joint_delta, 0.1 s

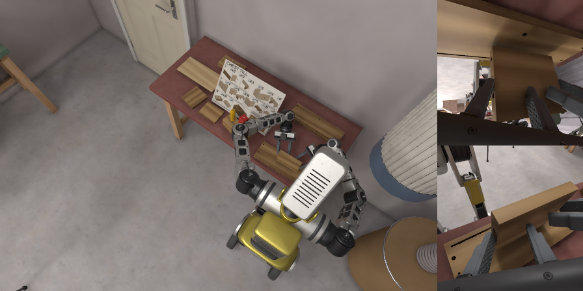R joints 61 5 -63 65 103 -96 71, 386 80 105, -60 46 -65, 35 88 30, 48. L joints 69 41 -77 76 121 -105 46, 389 181 106, -64 -40 -65, 26 -91 31, 48. Torso joints 398. Base. Camera -346 71 1580, 34 26 -90, 58 -81 -2

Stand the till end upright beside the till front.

R483491501485497524484497 L480489501490506519493497 B500500500
